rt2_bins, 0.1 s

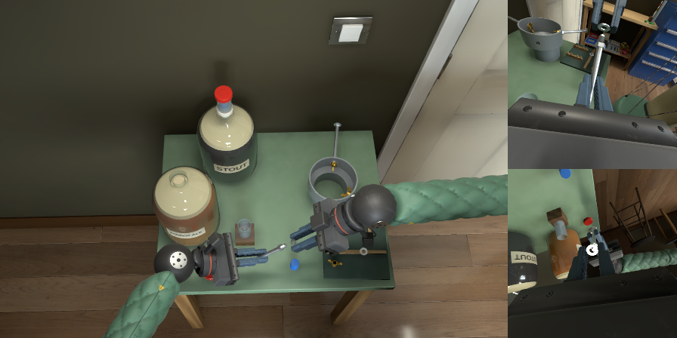R 632 211 208, 1 71 -71, -98 15 14, 19. L 633 291 144, 0 -94 -34, -100 0 0, 8. Base. Camera 299 372 1297, 44 -8 -90, -19 -98 0

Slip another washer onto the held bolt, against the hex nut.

0 128 130 128 130 129 128 254 128 128 128 128 128 128 255 128 128 128
